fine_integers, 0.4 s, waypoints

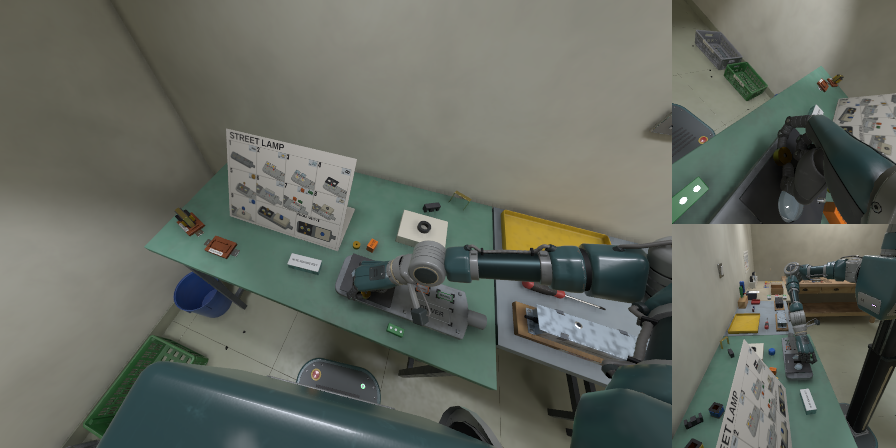R 333 -26 896, 3 2 -100, -10 99 2, 4, tips 7 33 107, 28 61 109, 6 45 69, -10 42 62, -21 41 56. Base. Camera 123 11 1511, 56 12 -82, 20 -98 0
33300,-2620,89594,-1622,31095,320,429,690,3346,10746,2822,6063,10907,640,4486,6908,-978,4184,6206,-2106,4054,5569,0,0,0

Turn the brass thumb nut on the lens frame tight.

33288,-2658,89501,-1621,31102,301,0,1898,4152,10245,2098,5175,10300,641,4486,6830,-983,4180,6118,-2076,4057,5580,4,16,-4
